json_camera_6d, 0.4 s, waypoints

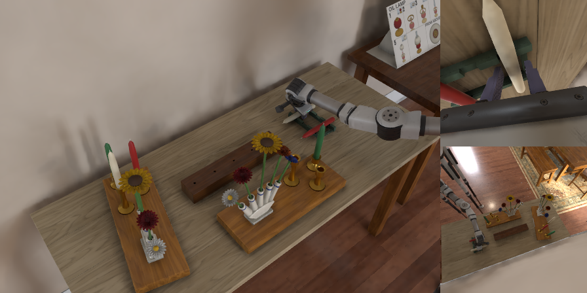R 338 -144 1769, 24 32 92, -60 -70 40, 37. Base. Camera 1202, -1 -70 -72
{"arm": {"position": [0.338, -0.144, 1.769], "rotation": [-0.767, 0.641, -0.029, -0.597, -0.696, 0.399], "gripper": 0.037}, "base": [0.000, 0.000, 0.000]}

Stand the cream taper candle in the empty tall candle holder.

{"arm": {"position": [0.339, -0.142, 1.773], "rotation": [-0.763, 0.646, -0.035, -0.604, -0.693, 0.394], "gripper": 0.000}, "base": [0.000, 0.000, 0.000]}
